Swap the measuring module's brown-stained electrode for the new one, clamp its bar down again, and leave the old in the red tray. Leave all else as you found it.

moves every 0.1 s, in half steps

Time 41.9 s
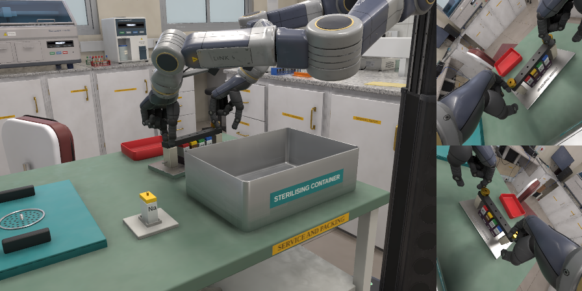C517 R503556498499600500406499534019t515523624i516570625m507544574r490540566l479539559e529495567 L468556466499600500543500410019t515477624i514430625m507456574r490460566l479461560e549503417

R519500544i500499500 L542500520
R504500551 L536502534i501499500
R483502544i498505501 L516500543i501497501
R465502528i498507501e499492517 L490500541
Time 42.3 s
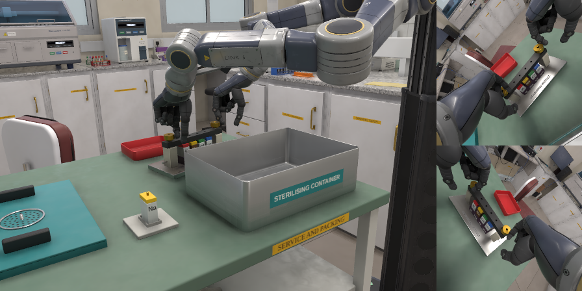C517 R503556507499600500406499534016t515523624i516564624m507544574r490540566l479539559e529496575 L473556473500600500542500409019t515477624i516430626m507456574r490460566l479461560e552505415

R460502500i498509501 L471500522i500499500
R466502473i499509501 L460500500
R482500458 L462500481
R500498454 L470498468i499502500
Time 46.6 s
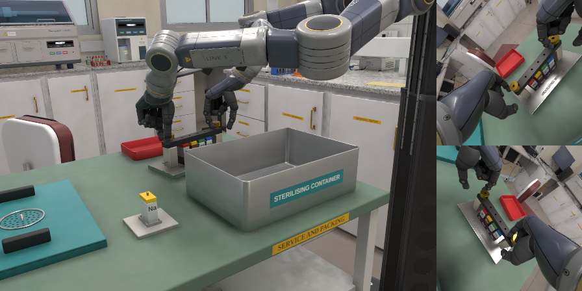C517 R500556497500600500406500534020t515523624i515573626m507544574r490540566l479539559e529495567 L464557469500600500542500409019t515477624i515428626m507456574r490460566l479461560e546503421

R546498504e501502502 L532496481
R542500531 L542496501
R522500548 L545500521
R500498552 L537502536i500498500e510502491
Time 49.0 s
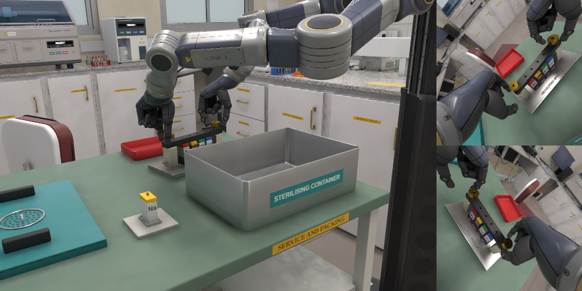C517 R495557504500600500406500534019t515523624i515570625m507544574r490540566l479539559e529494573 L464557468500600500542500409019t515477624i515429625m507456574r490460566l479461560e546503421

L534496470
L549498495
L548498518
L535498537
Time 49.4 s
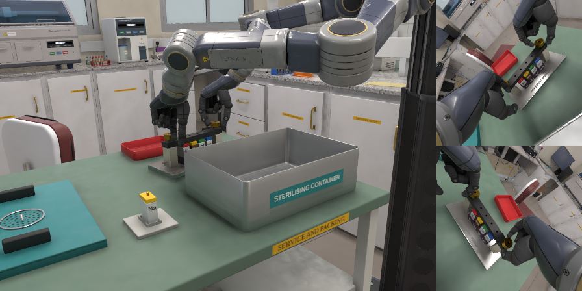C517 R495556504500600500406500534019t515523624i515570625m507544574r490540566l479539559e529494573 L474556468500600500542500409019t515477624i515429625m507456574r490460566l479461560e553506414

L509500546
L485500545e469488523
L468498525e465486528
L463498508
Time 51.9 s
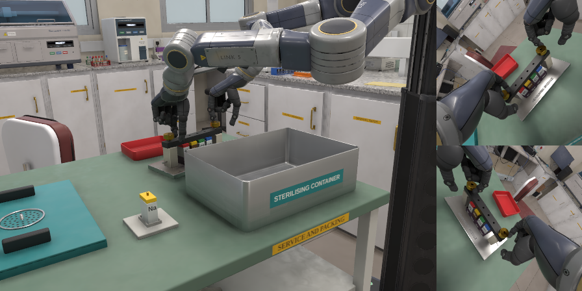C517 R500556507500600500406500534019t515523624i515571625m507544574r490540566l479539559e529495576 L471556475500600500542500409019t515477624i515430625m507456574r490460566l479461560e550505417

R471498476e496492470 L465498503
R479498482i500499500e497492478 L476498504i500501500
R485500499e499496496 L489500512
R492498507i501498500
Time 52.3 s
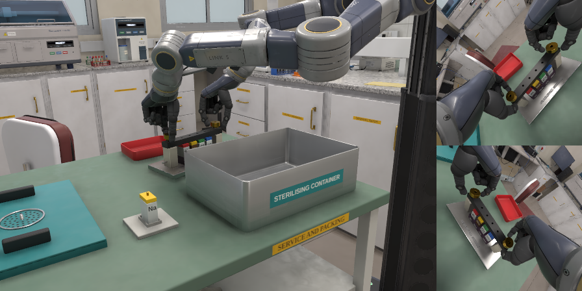C517 R495556504500600500406500534019t515523624i515572626m507544574r490540566l479539559e529494573 L466557476500600500542500409019t515477624i515429625m507456574r490460566l479461560e546504421

R498498507
Ri500499500
hold
hold
R508498499 L505498496
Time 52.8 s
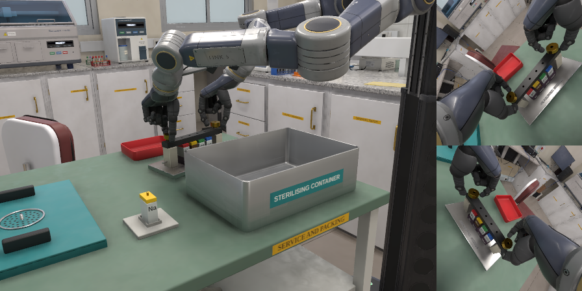C517 R495556504500600500406500534019t515523624i515571626m507544574r490540566l479539559e529494573 L466557476500600500542500409019t515477624i515429625m507456574r490460566l479461560e545504421

R513498496 L505496490
R514498479 L493496479
R512498465 L484498470
R521500468 L493498458
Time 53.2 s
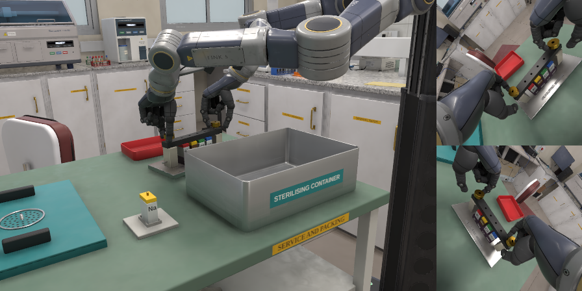C517 R497556500500600500406500534020t515523624i515573626m507544574r490540566l479539559e529494569 L464556472500600500542500409020t515477624i515428625m507456574r490460566l479461560e545504421

R534500483i500497499 L513496456e513494481
R538498507i500499500 L535496472
R533498529 L549496497
R518498542e499498536 L547498521
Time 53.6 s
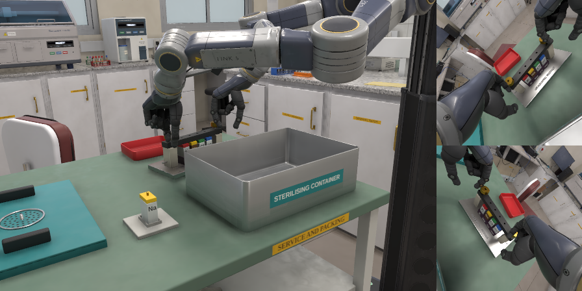C517 R504556499500600500406500533018t515523624i516568625m507544574r490540566l479539559e529496569 L470556465500600500542500409019t515477624i515429625m507456574r490460566l479461560e551505415

R502500550e500494538 L533500538
R480502540i499505500 L509500546
R465502522i499506500 L483500545
R465500497i499505500 L468500525
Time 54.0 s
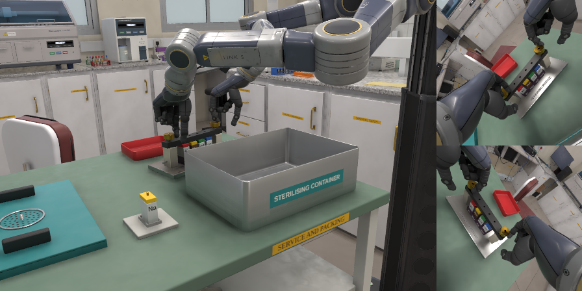C517 R501556507500600500406500534019t515523624i515570625m507544574r490540566l479539559e529495576 L472556474500600500542500409019t515477624i515429625m507456574r490460566l479461560e550505417

R474498473i500503501 L464498505
R487498460 L474498504
R503498457500500500500i500498500e498496456 L489498510
R522498465 L499498511
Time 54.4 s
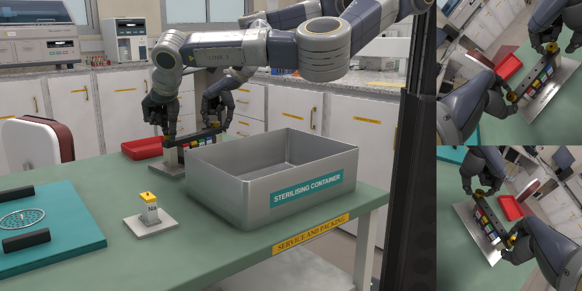C517 R497557499500600500406500534020t515523624i515574626m507544574r490540566l479539559e529494568 L466557476500600500542500409019t515477624i515429625m507456574r490460566l479461560e546504421

R540498481i500497499
R546498506
R539498529
R521500546e500502540
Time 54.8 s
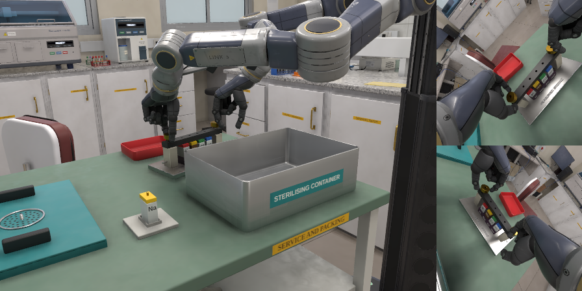C517 R506556500500600500406500534019t515523624i515571625m507544574r490540566l479539559e529496568 L466556477500600500542500409019t515477624i515429625m507456574r490460566l479461560e545504422

R502500550e500494544
R476498537
R460498519
R460498494
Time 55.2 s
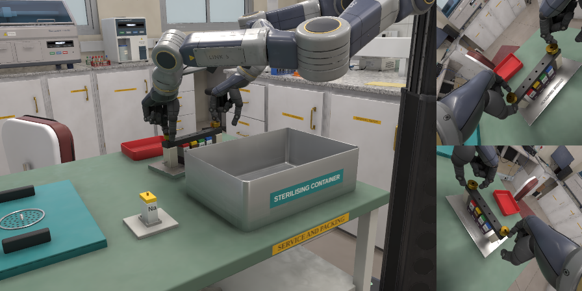C517 R501556507500600500406500534019t515523624i515571625m507544574r490540566l479539559e529494576 L466556477500600500542500409019t515477624i515429625m507456574r490460566l479461560e545504422

R472500478
R479500482 L503498501
R484500497i501496500
R491498505
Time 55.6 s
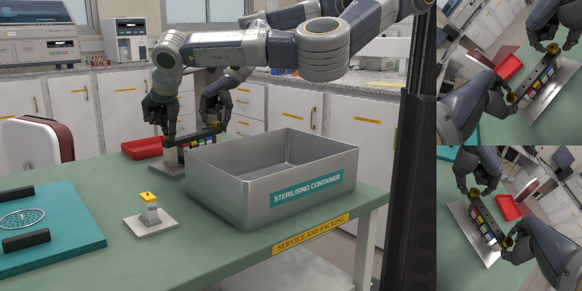C517 R495557504500600500406500534019t515523624i515571625m507544574r490540566l479539559e529494573 L466557477500600500542500409019t515477624i515429625m507456574r490460566l479461560e545504422

Ri500499500
hold
hold
R508500499 L504498494
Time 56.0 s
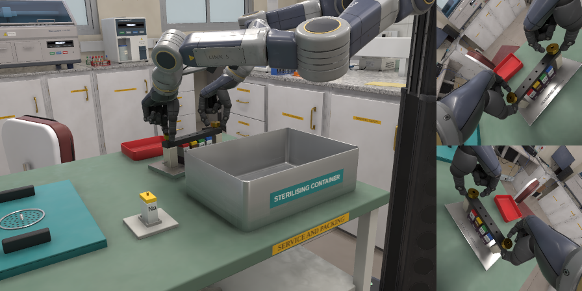C517 R495556505500600500406500534019t515523624i515570625m507544574r490540566l479539559e529494573 L466556477500600500542500409019t515477624i515429625m507456574r490460566l479461560e545504422

R515498493 L506496487
R514498479e498494475 L495496478
R512498465 L483498468
R521498468 L493500458e499490496
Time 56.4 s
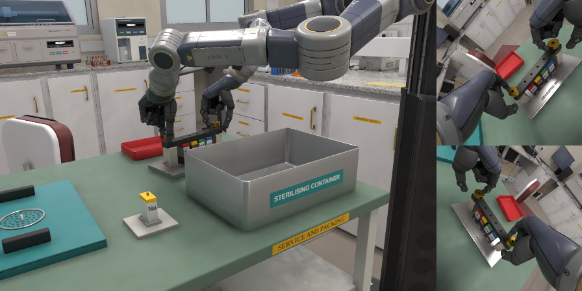C517 R497556500500600500406500534020t515523624i515572625m507544574r490540566l479539559e529494568 L464556472500600500542500409020t515477624i515428625m507456574r490460566l479461560e545504421

R535500484i500498500 L514498458
R539498508 L535496472
R532498527 L549496495
R518500542i500501500 L547498521
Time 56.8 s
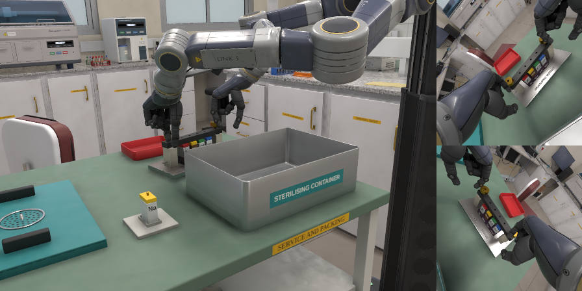C517 R504556499500600500406500533017t515523624i516567625m507544574r490540566l479539559e529495569 L470556465500600500542500409019t515477624i515429625m507456574r490460566l479461560e552505415

R502500550e500498540 L534498539
R481500540i499506501e500492532 L509500546
R465502522i499507501e499492517 L483502544
R463500497i499505501 L466500524
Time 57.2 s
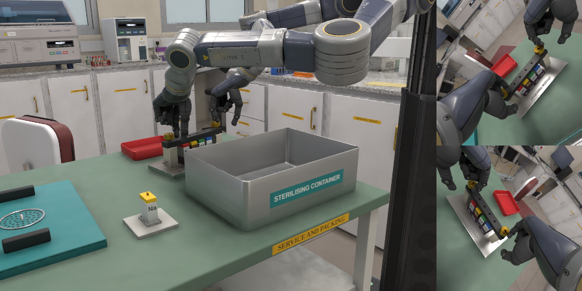C517 R501556507500600500406500534019t515523624i515570625m507544574r490540566l479539559e529494576 L472556474500600500542500409019t515477624i515430625m507456574r490460566l479461560e550506417

R472498473 L464498505
R487498460i500499500 L476498504
R503498457 L489498510
R524498465i500496499 L497498511
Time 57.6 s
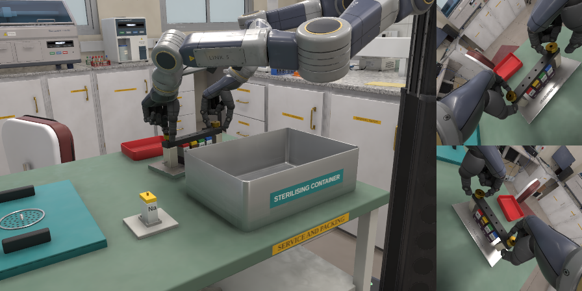C517 R497556499500600500406500534020t515523624i515573626m507544574r490540566l479539559e529494568 L466557476500600500542500409019t515477624i515429625m507456574r490460566l479461560e546505422

R540498481
R546498504i500499500e500500500 L504498505
R539498529
R521500546
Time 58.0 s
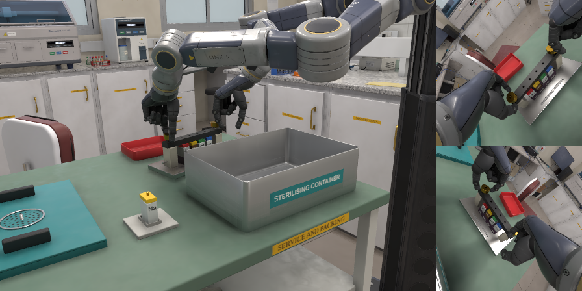C517 R506556499500600500406500534019t515523624i515571625m507544574r490540566l479539559e529495568 L466556477500600500542500409019t515477624i515429625m507456574r490460566l479461560e545505422

R502500550
R477500539
R460500519e499490515
R460498494
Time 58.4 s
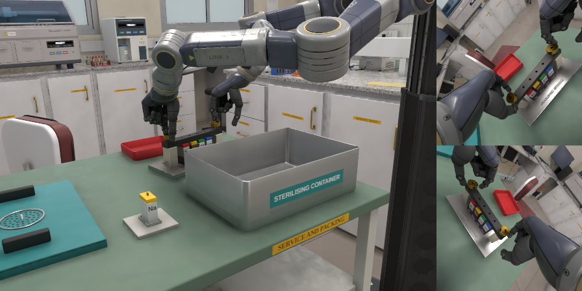C517 R501557507500600500406500534019t515523624i515571626m507544574r490540566l479539559e529494576 L466556477500600500542500409019t515477624i515429625m507456574r490460566l479461560e545505422

R472498478
R480498483i501498500
R484500497
R491500505
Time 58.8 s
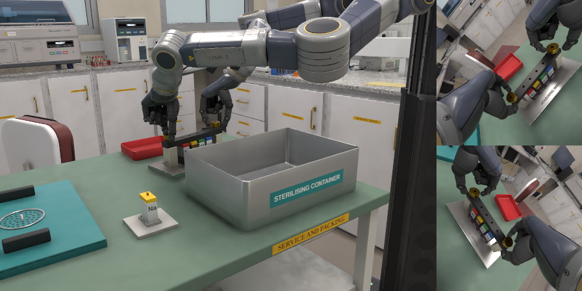C517 R495557504500600500406500534019t515523624i515571626m507544574r490540566l479539559e529494573 L466557476500600500542500409019t515477624i515429625m507456574r490460566l479461560e545505422

hold
hold
R503498501
hold
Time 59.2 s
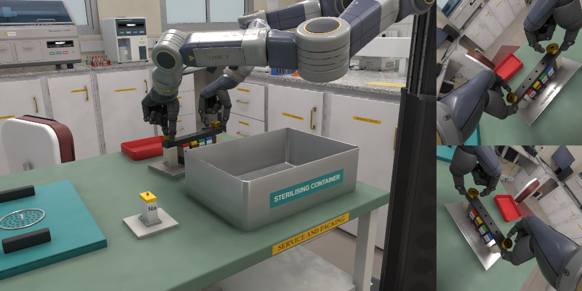C517 R495557505500600500406500534019t515523624i515570626m507544574r490540566l479539559e529494573 L466556477500600500542500409019t515477624i515429625m507456574r490460566l479461560e545505422

R508498498 L504498494
R515496493 L505496488
R514498479 L495496478e496490499
R512498465 L484498470
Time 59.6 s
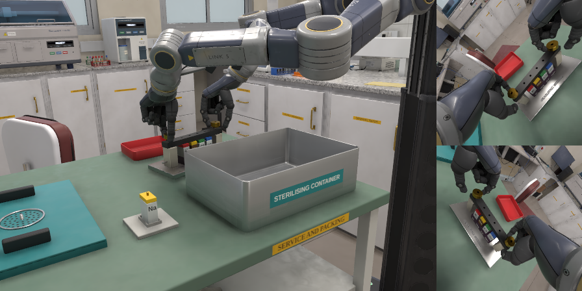C517 R497556501500600500406500534020t515523624i515572626m507544574r490540566l479539559e529494571 L465556473500600500542500409020t515477624i515427625m507456574r490460566l479461560e546504421

R521498468 L493498458
R533498485e500500481 L513498456i500503500
R538498507e499498504 L535498472i500501500
R532498527e500502525 L549498495
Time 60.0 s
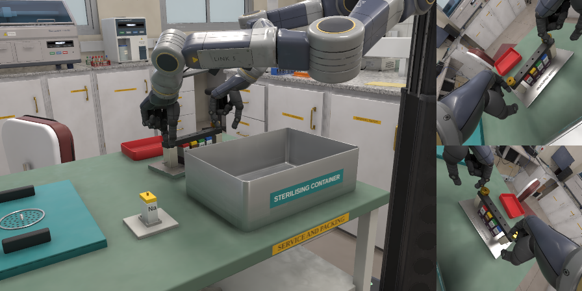C517 R503556499500600500406500534018t515523624i516569626m507544574r490540566l479539559e529494567 L469556465500600500542500409019t515477624i515430625m507456574r490460566l479461560e549504417

R520500542e500500538 L547498521
R503500549500502500500i499503500 L534498539
R480500540i498505500 L509498546
R465502522i498506500 L485500543
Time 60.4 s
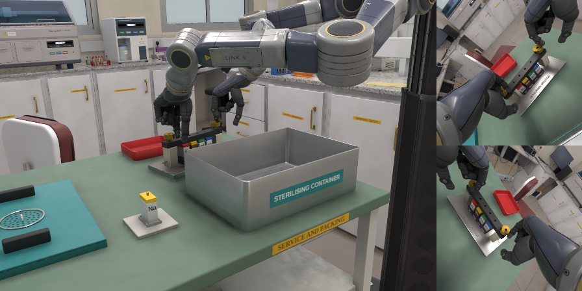C517 R502556507500600500406500534018t515523624i515569625m507544574r490540566l479539559e529494575 L473556473500600500542500409019t515477624i515430625m507456574r490460566l479461560e552506415

R465500495i499505500 L468500523
R472498478 L464498505
R480498483 L474498504e472488524
R484500497i500499500 L487500511e482490516
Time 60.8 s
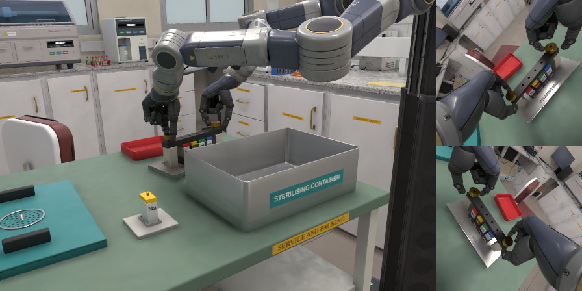C517 R496556504500600500406500534020t515523624i514573625m507544574r490540566l479539559e529494572 L466556476500600500542500409019t515477624i515429625m507456574r490460566l479461560e546504421

R491500505i501497500 L497498511
R498498507 L502498508
hold
hold
Rt500503500i500497500 Lt500496500i500504500
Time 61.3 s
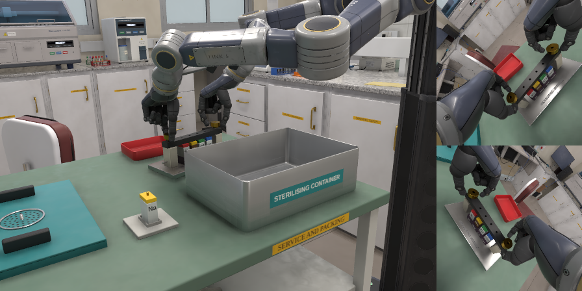C517 R495556505500600500406500534019t515523624i515571625m507544574r490540566l479539559e529494573 L466556477500600500542500409019t515477624i515430625m507456574r490460566l479461560e545504422

Rt500504500i500496500 Lt500495500i500505500
Ri500496500 Lt500495500i500505500
Rt500503500i500496500 Lt500495500i500505500
Rt500503500i500496500 Lt500499500i500501500
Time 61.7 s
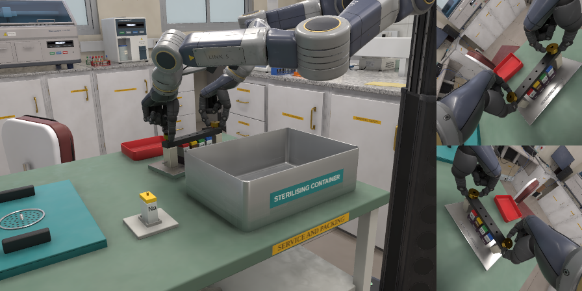C517 R495556504500600500406500534013t515527624i515566625m507544574r490540566l479539559e529494573 L466556477500600500542500409012t515472625i515434626m507456574r490460566l479461560e545504422

Rt500503500i500496500 Lt500495498i500505498m500500499r500500499l500500499
Rt500501500i500498500 Lt501490497i502510497m500500497r500500497l501500497
Rt501506498i501494498m500500498r500500498l500500499 Lt501487496i502512496
Rt501511497i502489496m500500497r500500497l500500497 Lm500500497r500500497l501499497
